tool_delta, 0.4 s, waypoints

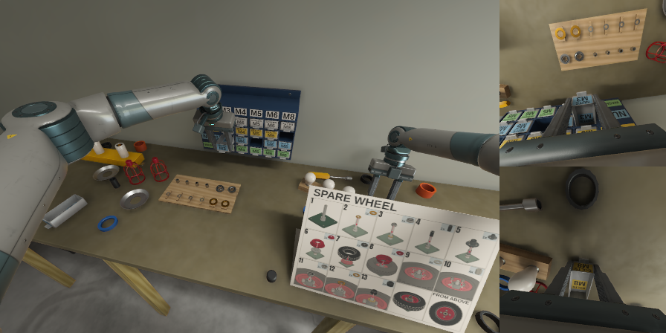R 486 599 487, -12 94 -33, 94 0 -35, 51. L -105 440 640, 7 94 33, -98 0 21, 51. Base. Head -5 40. Camera 618, 0 65 76, 100 0 0

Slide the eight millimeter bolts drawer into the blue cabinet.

R500500501500501500489 L464499513499499500489 B500500500
